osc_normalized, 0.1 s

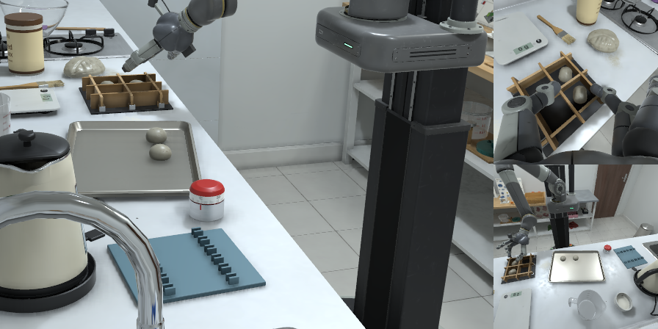R 481 -398 93, 53 -55 -64, -70 -71 3, 55, tips 0 -40 176, 30 125 157, 0 38 178, -30 125 157. Camera 1006 1550 643, -36 -85 -38, -93 38 4

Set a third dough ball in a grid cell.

[0.047, 0.131, 0.006, 0.006, 0.006, 0.043, 0.29, 0.000, 0.000, 0.000, 0.000, 0.000, 0.000, 0.000, 0.000, 0.000, 0.000, 0.000, 0.000]
